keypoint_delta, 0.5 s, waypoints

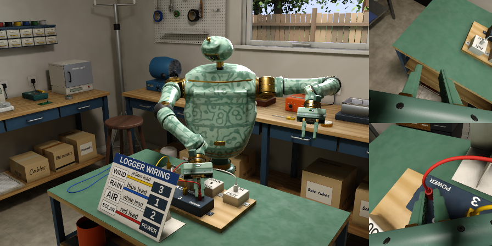R 38 644 1163, 2 64 -77, -100 2 -2, 12. L 491 496 1354, -26 71 -65, -93 -1 37, 32. Base. Camera 1603, -1 30 95, 100 3 0

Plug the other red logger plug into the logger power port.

R500503498488503503511503503 L500500498500501500500501500 B500500500
